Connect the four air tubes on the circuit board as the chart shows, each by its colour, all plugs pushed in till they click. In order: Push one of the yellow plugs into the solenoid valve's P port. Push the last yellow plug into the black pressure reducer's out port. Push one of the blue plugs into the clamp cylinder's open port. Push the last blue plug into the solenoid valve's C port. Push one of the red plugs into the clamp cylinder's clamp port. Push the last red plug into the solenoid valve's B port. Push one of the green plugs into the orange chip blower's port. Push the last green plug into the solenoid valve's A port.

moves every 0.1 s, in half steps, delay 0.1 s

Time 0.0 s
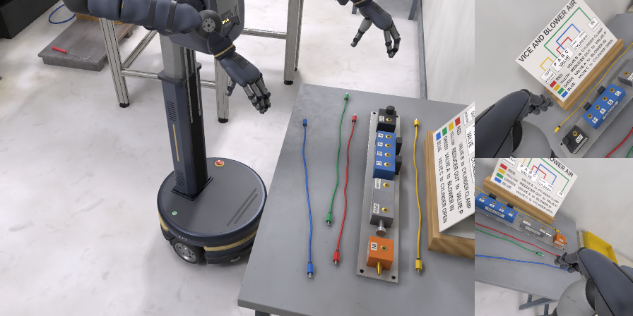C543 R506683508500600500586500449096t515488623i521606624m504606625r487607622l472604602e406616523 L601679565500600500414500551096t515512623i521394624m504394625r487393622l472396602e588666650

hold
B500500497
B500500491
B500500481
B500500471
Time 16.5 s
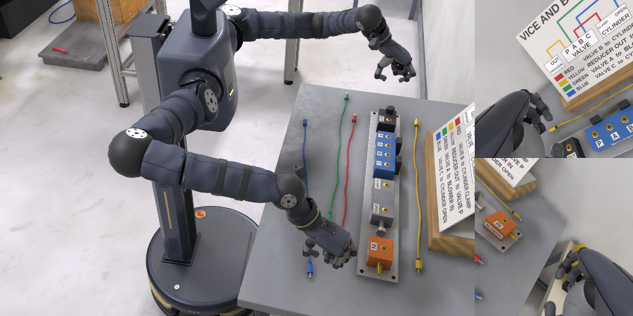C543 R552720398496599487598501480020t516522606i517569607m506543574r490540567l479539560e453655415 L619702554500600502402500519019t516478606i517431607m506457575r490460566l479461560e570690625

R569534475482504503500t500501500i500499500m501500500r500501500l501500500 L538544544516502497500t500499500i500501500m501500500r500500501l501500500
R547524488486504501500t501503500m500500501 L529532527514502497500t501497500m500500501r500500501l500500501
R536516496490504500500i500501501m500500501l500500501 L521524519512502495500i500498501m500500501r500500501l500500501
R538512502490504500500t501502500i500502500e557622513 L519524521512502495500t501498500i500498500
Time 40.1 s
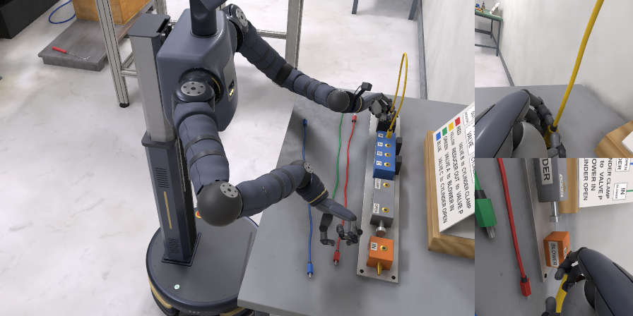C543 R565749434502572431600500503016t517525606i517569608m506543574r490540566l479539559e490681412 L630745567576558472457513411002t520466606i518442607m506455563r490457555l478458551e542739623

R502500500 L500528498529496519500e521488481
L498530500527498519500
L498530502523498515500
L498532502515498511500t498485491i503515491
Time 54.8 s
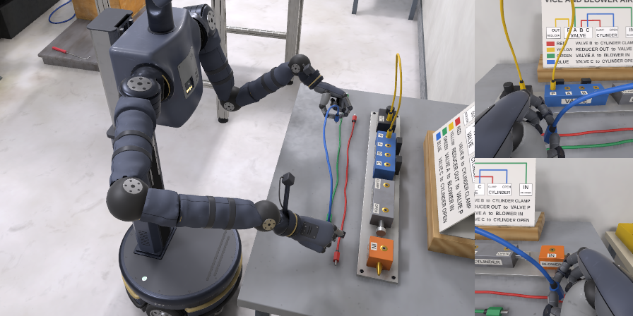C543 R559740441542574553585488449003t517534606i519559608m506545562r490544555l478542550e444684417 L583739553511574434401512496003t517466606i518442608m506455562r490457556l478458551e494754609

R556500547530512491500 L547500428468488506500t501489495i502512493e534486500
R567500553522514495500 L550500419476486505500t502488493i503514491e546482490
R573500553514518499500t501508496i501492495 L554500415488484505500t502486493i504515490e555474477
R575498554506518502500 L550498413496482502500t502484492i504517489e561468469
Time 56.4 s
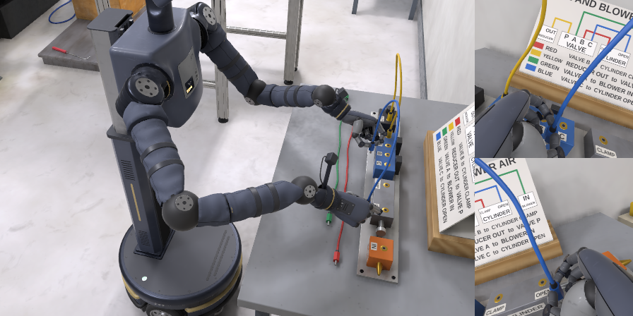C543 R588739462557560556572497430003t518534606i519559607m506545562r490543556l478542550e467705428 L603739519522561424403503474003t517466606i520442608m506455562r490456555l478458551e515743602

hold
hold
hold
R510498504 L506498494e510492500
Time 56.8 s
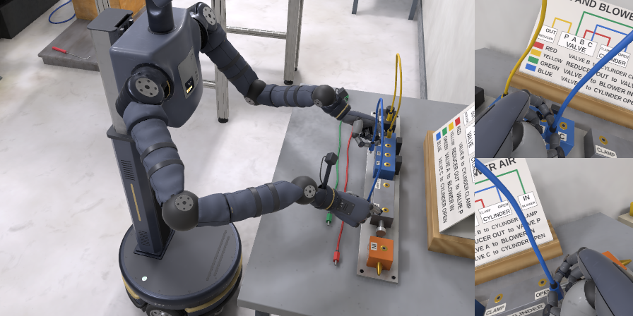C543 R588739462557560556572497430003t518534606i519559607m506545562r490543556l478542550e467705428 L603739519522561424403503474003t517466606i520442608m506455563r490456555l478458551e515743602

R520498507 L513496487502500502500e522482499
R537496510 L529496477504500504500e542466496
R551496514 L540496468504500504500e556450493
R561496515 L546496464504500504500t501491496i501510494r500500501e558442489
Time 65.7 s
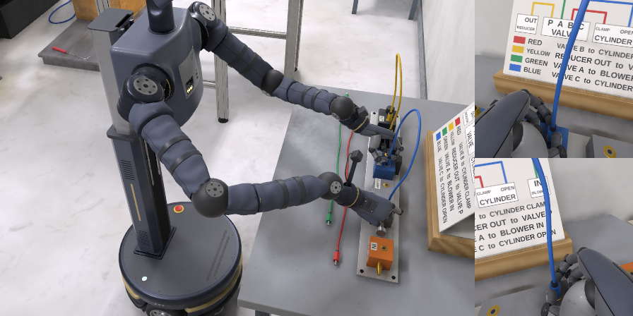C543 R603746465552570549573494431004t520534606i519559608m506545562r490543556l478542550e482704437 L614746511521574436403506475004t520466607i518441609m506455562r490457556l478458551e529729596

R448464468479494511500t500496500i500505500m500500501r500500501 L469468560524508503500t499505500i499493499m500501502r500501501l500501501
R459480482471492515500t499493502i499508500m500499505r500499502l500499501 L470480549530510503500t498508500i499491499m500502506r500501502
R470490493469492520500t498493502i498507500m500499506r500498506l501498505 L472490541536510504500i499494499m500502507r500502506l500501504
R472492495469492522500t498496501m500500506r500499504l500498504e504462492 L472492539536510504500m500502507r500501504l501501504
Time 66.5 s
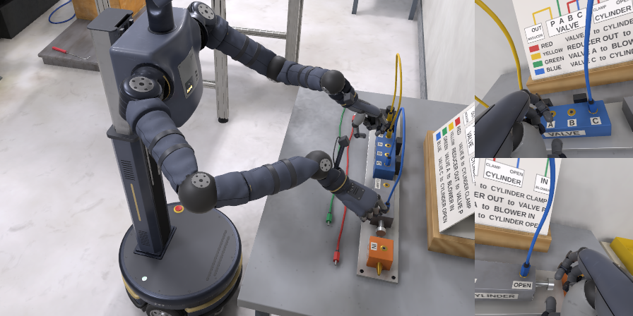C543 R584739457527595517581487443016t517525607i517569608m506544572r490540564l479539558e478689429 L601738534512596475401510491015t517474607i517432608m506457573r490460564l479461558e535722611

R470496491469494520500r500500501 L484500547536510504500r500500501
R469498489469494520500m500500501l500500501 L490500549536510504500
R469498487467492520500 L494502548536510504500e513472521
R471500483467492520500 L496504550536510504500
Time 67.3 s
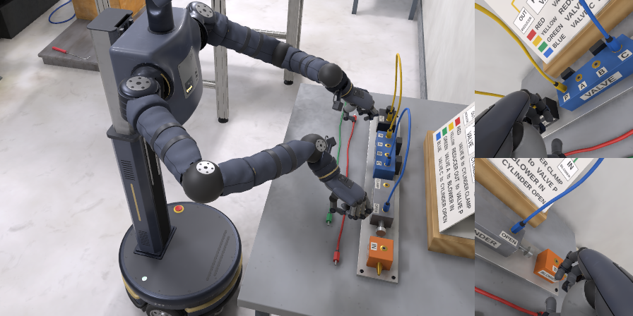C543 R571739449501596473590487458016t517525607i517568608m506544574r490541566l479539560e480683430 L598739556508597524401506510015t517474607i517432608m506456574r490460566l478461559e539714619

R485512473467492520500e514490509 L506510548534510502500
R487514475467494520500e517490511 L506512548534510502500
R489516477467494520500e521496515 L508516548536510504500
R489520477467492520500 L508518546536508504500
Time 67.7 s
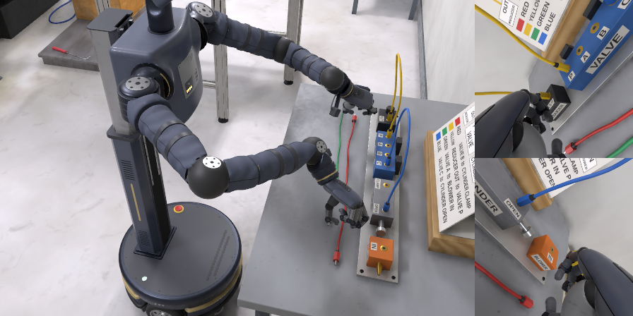C543 R567742442488585448594492466016t517525607i517568608m506544574r490541566l479539560e484681433 L600742569509586551402499519015t517474607i517432608m506456575r490460566l478461559e540711622

R491522476469492518500 L508520546534508502500
R491526476471494517500 L508522546534510502500
R493524478477494513500 L510522542528508503500
R493522482484496509500 L510520536516504501500
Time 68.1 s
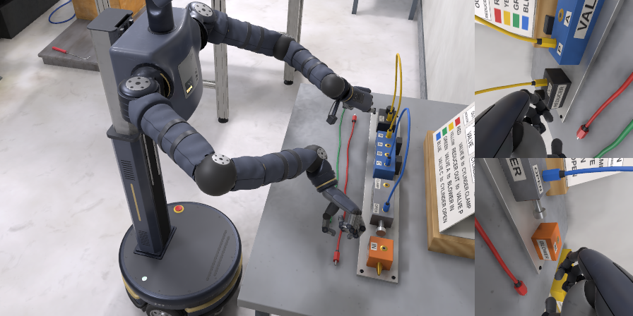C543 R565745436481570431596498471016t517525607i517568608m506544574r490541566l479539560e487683435 L602745578511572569403492524015t517474607i517432608m506456575r490460566l478461559e540710624

R495514488492498504500 L505516526506502500500
R498506496
hold
L500498498500500500500
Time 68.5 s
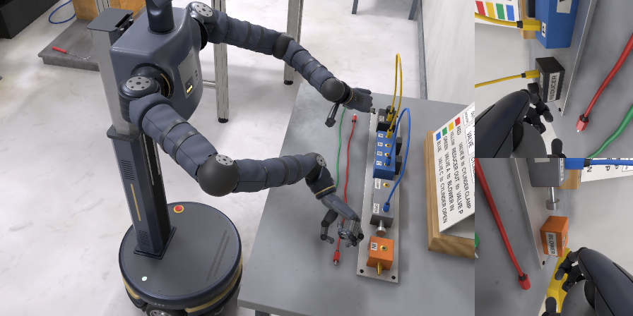C543 R564748433480564426596500473016t517525607i517568608m506544574r490541566l479539560e488684436 L604748584512567574404490525015t517474607i517432608m506456575r490460566l478461559e539710626

hold
R500506500 L500506500
R500516500 L500516500
R500532500 L500532498
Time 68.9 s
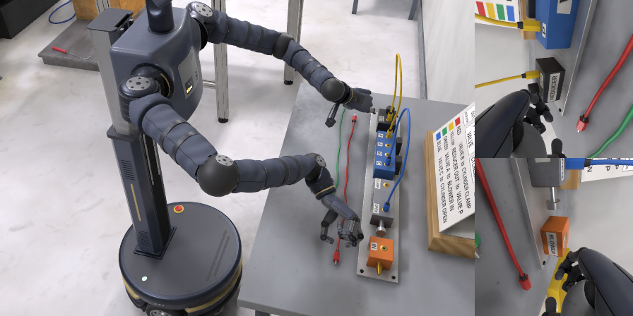C543 R564749433480564426596500473016t517525607i517568608m506544574r490541566l479539560e488685436 L604749584512567574404490525015t517474607i517432608m506456575r490460566l478461559e539711626

R500548498e508520510 L502548498e496512494
R502552498500498500500e506520510 L502552498
R502544500e506520510 L500542500500500502500
R500530500 L498530500
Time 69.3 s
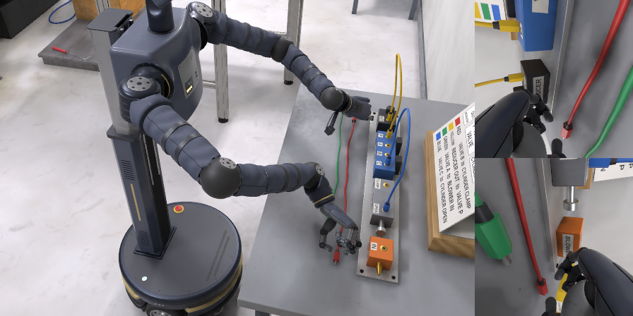C543 R564758433480564426597500474016t517525607i517568608m506544574r490541566l479539560e489689437 L604757583512566574404490525015t517474607i517432608m506456575r490460566l478461559e538713625

R498518500 L498516502
L500506500
R498504500
hold
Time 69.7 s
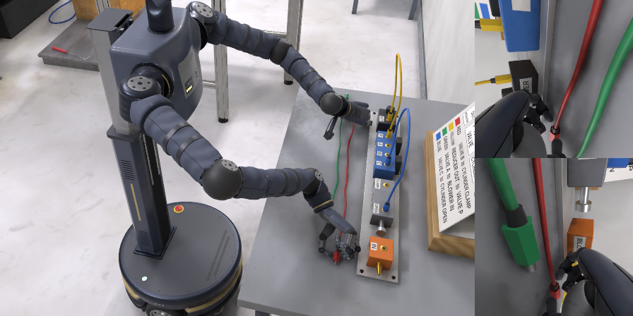C543 R564762433481564426597500474016t516525606i517569608m506544574r490541566l479539560e490691438 L604762583512567574404489525015t517474607i517432608m506456575r490460566l478461559e537715624

L500500500
Rt501500500
Rt502505500i501495500 Lt500495500i501506500
Rt501505500
hold
Ri501495500 Li500506500
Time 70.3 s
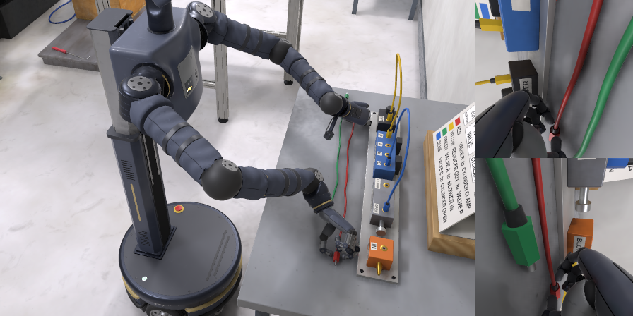C543 R564762433481564426597499474011t517529606i518565608m506544574r490541566l479539560e490691438 L604762584512567574404489525009t517471607i518437608m506456575r490460566l478461559e537715624

Lt500499500i500506500
Rt501501500i501495500 Lt500498500
Rt500502500i500495500 Lt500499500i500501499
Rt500503500i500495500 Lt501494497i501506496m500500498r500500499l500500499
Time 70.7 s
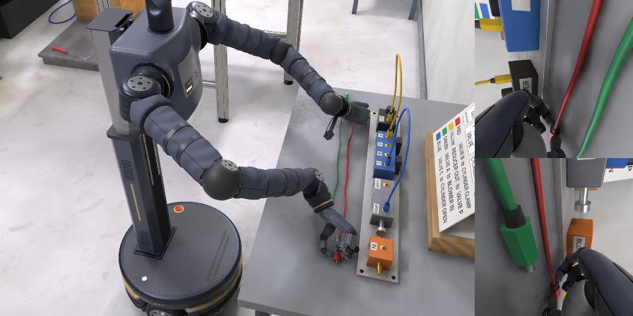C543 R565762433481564426597499474007t517531606i518562608m506544574r490541566l479539560e490691438 L604762584512567574404489525005t517469607i518441609m507456575r490460566l478461559e537715624

Rt501501500i500499500 Lt502488493i503513492m500500497r500500497l501500497
Rt501505498i501494497m500500499r500500499l500500499 Lt502483490i504517489m500500497
Rt502512494i503488493m500500497r500500497l500500497 Lm500500497r500500497
Rt503517491i504483490l501500497 Lt501482490i501518489m500500497r500500497l501500498
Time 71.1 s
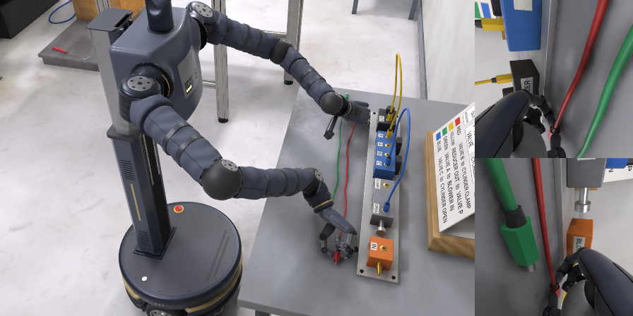C543 R564762433481564426597499474005t517532606i518560607m506543574r490541565l479539559e490691438 L604762584512567574404489525003t518468606i520442608m507456572r490460563l479461557e537715624

Rm500500497r500500497 Lt501486493i503514493m500500497l500500498
Rt502516491i503484491m500500497r500500497l501501498 Lt500491495i502510495m500500497r500500497l500500498
Rt502516492m500500497l501500498 Lt500492495i502509495m500500497r500500497l500500498
Rm500500497r500500497l500500498 Lm500500497l500499498
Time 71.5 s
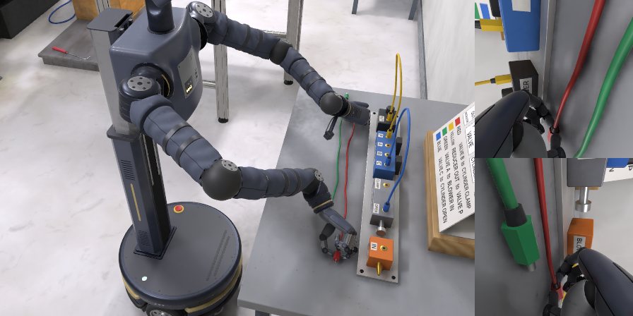C543 R564762433481564426597499474002t518535605i518559607m506544570r490540561l479540556e490691438 L604762583512567574404489525003t518467607i518442608m507456568r490460560l479461554e537715624

Rm500500497r500500497l500500498 Lm500500497r500499497l500499498
hold
Ri504483490m500500497r500501497l500501498 Lm500499498l500499499
hold
Lm500499498r499498499l500499499
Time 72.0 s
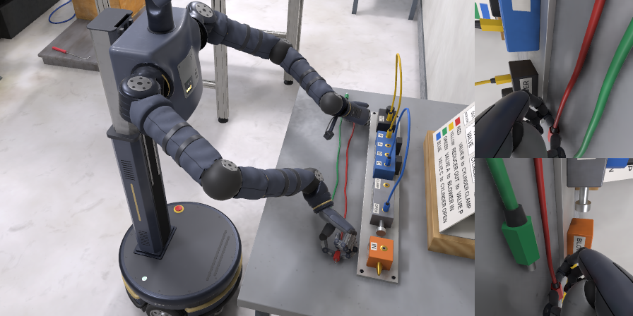C543 R564762433481564426597499474002t517535605i518559607m507544565r490541558l479540553e490691438 L604762583512567574404489525003t518467607i519442608m507456564r490459557l478459552e537715624

Rm500501498r499501499l500501499
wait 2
R500492498502500500500r500502499 L500488500498500500500
R500480498506500500500 L500476500494500500500
R500472498516500495500t501514492i503485490l500500499 L500472500484500503500
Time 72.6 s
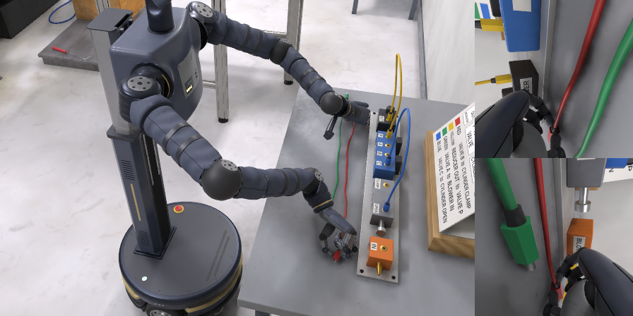C543 R564761433481565427597500474002t518535606i518559608m507545563r490543556l478542551e489690437 L604760583512568573404489525004t518467607i519442608m507455562r490457556l478458551e537714626

R498472500526500493500t500509495i502489494m500501499l500501499 L500474502474498505500
R498478500532498492500t500505497i502492496 L500478504468498506500
R500482500534498490500i501492496 L500484504464496506500
R500486500536500490500t500508496i502491495 L500488504464496506500
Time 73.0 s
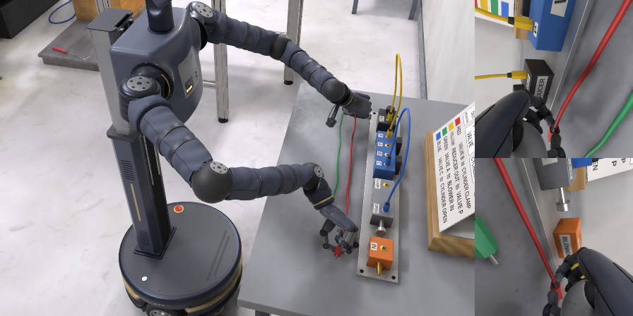C543 R564756434485579441597500475003t518534606i519559608m506546562r490544556l478542551e481687431 L604756583508581558404491526004t518467607i519442608m507455562r490457556l478458551e536713632

R500488500536500490500t500507496e463484474 L500488502464498506500
R500488502536498490500t500506497i501492496 L500488502464498504500
R500486504536498490500t500508496i501491495 L500488502462498504500
R500486506533500488500t500506497i501492496 L500486500462498502500e480498537
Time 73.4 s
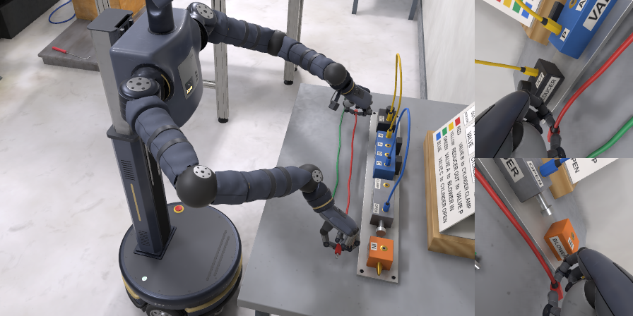C543 R565754435492593464597499476003t518534606i519559608m506546562r490544555l478542551e474684426 L604754583504594535404494526004t518467607i519442608m507455562r490457556l478458551e532714640

R500486508533500486500 L498486498464496498500t500491495i502510495e480496537
R502484510533500486500 L498484496464496496500t500492495e478502535
R502484510531502486500t501507497i502491495 L498486496464494496500i501509495
R503484512529504485500t500506498i501492496 L498484494466492494500
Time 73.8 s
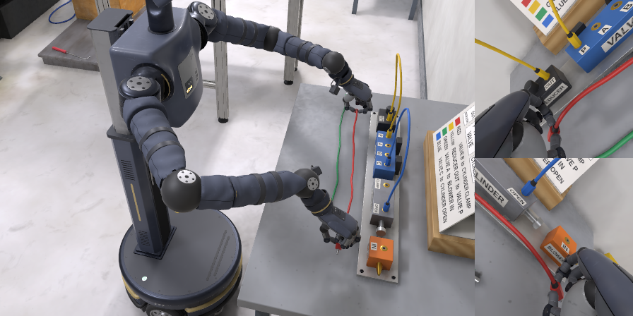C543 R566752437500599484597496475003t518534606i518559608m506546562r490544555l478542551e468684423 L603751581504599511403501525004t518467607i519442609m507455562r490457556l478458551e529714646

R503484514529504483500 L498484494466492492500
R503484514529504483500t500506497 L496484490466490492500
R503484514529506485500 L496484490466490492500
R503484518529508485500 L498484490466490494500
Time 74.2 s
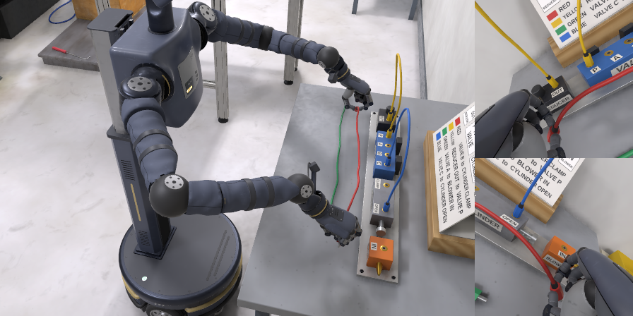C543 R567748441512599506595490471004t517534606i518559608m506546562r490544555l478542551e462685421 L603748579509599486402512517004t518467607i518442608m507455562r490457556l478458551e524716652

R503484520529508485500 L497486488466488494500
R505486520529506485500 L495488486468486496500
R505488520529508487500 L495486484468486498500
R507488522529508487500 L497488482466486498500
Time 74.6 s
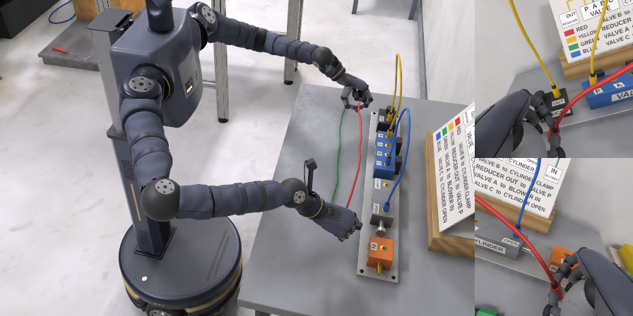C543 R568744446525593526592486463004t517534606i518559608m506546562r490544555l478542551e458687420 L603744575516591463402519504004t518467607i518442608m507455562r490457556l478458551e518720655

R509488524531508486500 L499490480466486498500
R515488523531510486500 L503490480466486500500
R517492523529510487500 L505490478468486502500e489526485
R522494531529510489500 L506494468468486504500e493530472
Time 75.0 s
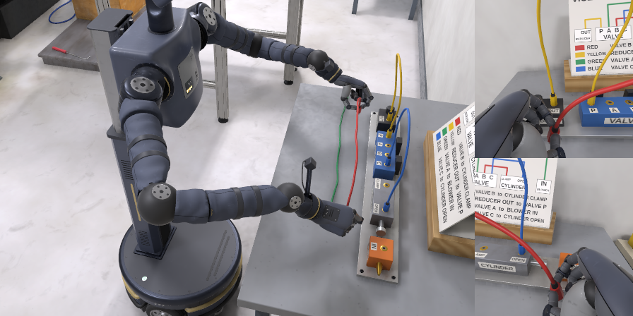C543 R571741452537580546587487453004t517534606i518559608m506546562r490544555l478542551e456692420 L603741569522577441403518487004t518467607i518442608m507455562r490457556l478458551e514727652

R528494539531510488500 L506496458468484504500e492540458
R535496552532510490500 L505496444468482504500
R539500564528512493500 L505498430470482505500
R548500576520516495500e546560536 L506498416480478505500t500491495i502510495
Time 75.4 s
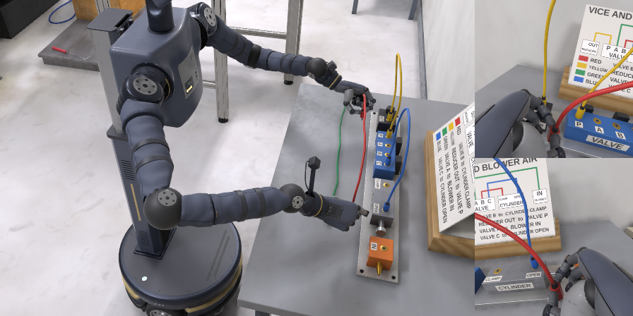C543 R578739462547565560582492444004t517534606i518559608m506546562r490544555l478542551e461701424 L604739559528562427405510472004t518467607i518442608m507455562r490457556l478458551e513737640

R552500584512518497500t501507497i502491495 L508500408490474502500t500492495
R554498583504518500500 L507500406496474502500t500491495
R548500578500516504500t500507497 L506498412500476504500e513512387
R535498558500510502500t500509496i502490494 L501498432502484502500t501489494i502512493e512500419
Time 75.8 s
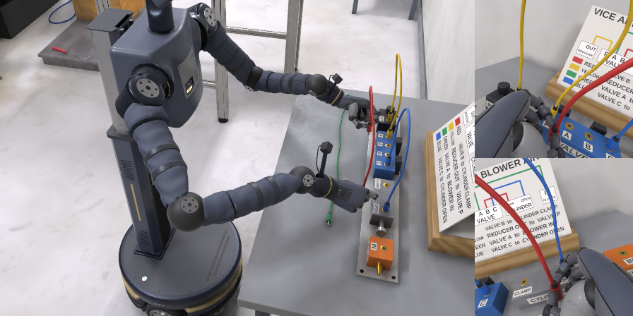C543 R590739480555560558575496434004t518534606i519558608m506546562r490544555l478542551e474712435 L606739539539558428411504455004t517467607i518442609m507455562r490457556l478458551e514744614

R520498537500506502500t500508496 L500498458502490500500t501490494i502511494
R509500518t500506497i501492496 L499500480t501492495i502510495
R502498506500502500500
hold
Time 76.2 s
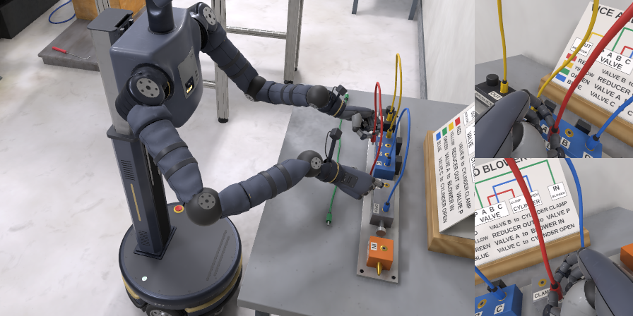C543 R594739486556561556572497431004t517534606i518559608m506546562r490544555l478542551e478714439 L606739531544559432414504449004t518467607i518442609m507455562r490457556l478458551e515743608

hold
hold
R508498502 L506498496502500502500e512490499
R518498505498500500500 L513496487504500506500e528478495
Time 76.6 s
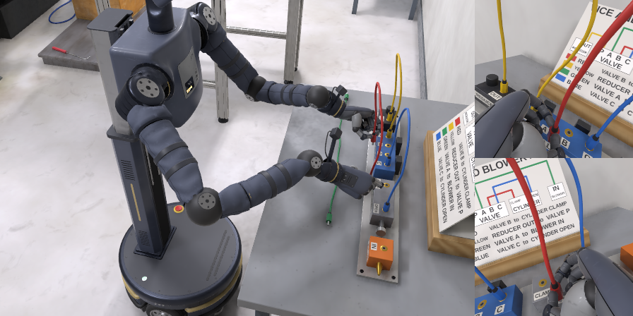C543 R595739487557561556572497430004t517534606i518559608m506546562r490544555l478542551e479714439 L607739531543559432414504449004t518467607i518442609m507455562r490457556l478458551e516743608

R537496510496500500500 L529496477511500511500e547460484
R551496514496500502500 L540494468515502515500e561442473
R559494515t500507497i502491495 L544492464515502511500t500491495i502510494e559440469
R555498515498500500500 L540496468508500508500t500489494i502512493e540454466
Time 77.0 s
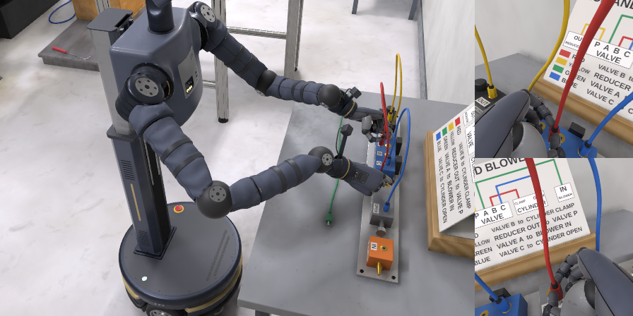C543 R605738489556562555572496431004t517534606i518559608m506546562r490544555l478542551e487712445 L614738524537569438414501450004t518467607i518442609m507455562r490457556l478458551e527732602

R537506510498500500500t500509496i502490494 L523506481t501487493i503514492e517478475
R514514503t501511494i502488492 L508514494t501486491i503515490e502496492
R502514500t501510495i502489493 L500514498t501487492i503515491
R500508500t501506497i502492495 L498506500t500491495i502510494r500499499
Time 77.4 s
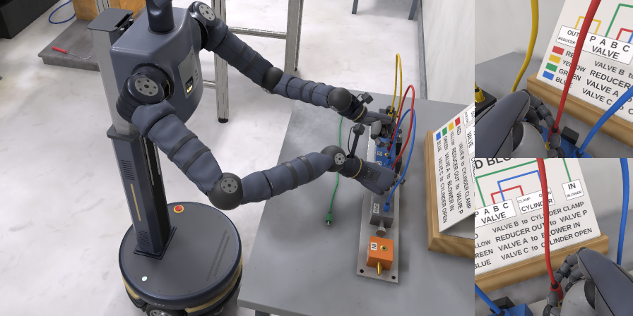C543 R610741490556563554572496431003t518534606i518558607m506546562r490544555l478542551e491712449 L618740522536570439414501450003t518467607i519442609m507455562r490457556l478458551e529729599

R500502500t500506497 Lt500493496i501510495
hold
L500500500
hold
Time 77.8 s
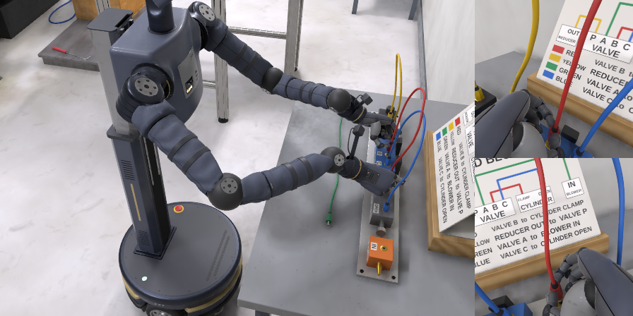C543 R610741490556563554572496431003t518534606i519558607m506546562r490544555l478542551e491712449 L618741522536570439414501450004t517467607i519442609m507455562r490457555l478458551e529730599

hold
L500500500502500500500
hold
hold
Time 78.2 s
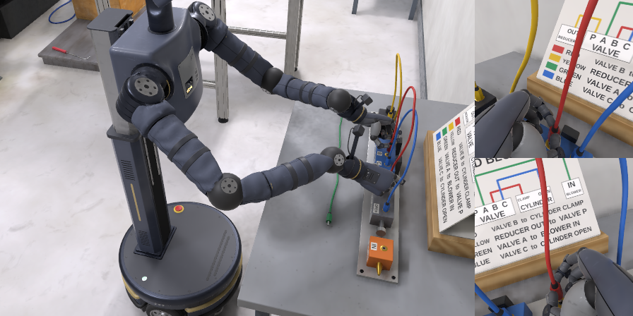C543 R610741490556563554572496431003t518534606i519558607m506546562r490544555l478542551e491712449 L618741522536570439414501450004t517467607i519442609m507455562r490457555l478458551e529730599

hold
hold
hold
R498502500 L498498500
R496502500
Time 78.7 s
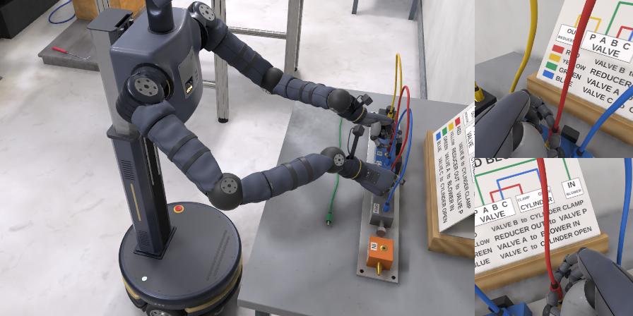C543 R610741490556563554572496431003t518534606i519558607m506546562r490544555l478542551e491712449 L618741522536570439414501450004t517467607i519442609m507455562r490457555l478458551e529730599

R496502500 L498502500
R498504500 L498504500
R500506500 L498506500
R500508502 L500508500
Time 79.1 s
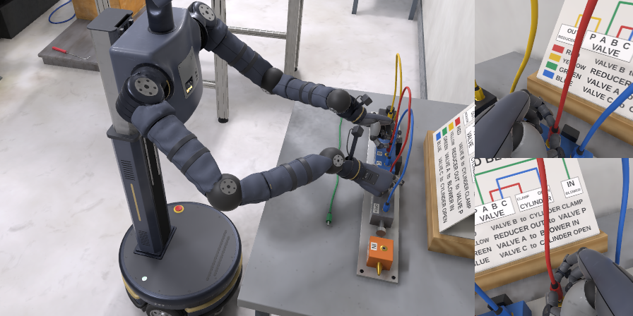C543 R609742490556563554572496431003t518534606i519558607m506546562r490544555l478542551e491713449 L617741522536570439414501450004t517467607i519442609m507455562r490457555l478458551e529730599

R500510502498500500500 L500510500
R500510502496500500500 L498510500500500498500
hold
Rt500508497i501491495 L500504500t501492495i501511494
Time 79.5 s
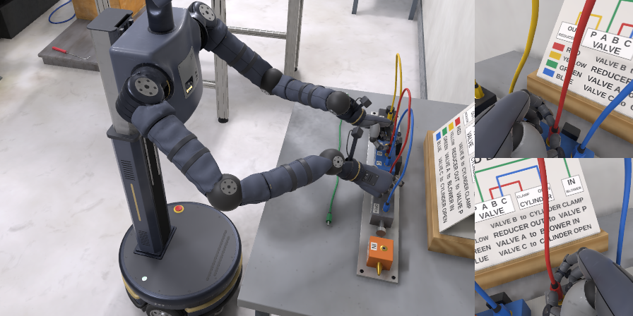C543 R610743491556563553572494431004t518534606i519559607m506546562r490544555l478542551e491714450 L617743522537570439414502450004t517467607i519442609m507455562r490457555l478458551e528731599

Rt501510496i502489494 Lt502490494i502512493
Rt501512494i502487492 Lt502488493i503514492
Rt501514493i502486491 Lt501486492i503516490
R500504498t501515492i501485490 Lt500491495i501511494
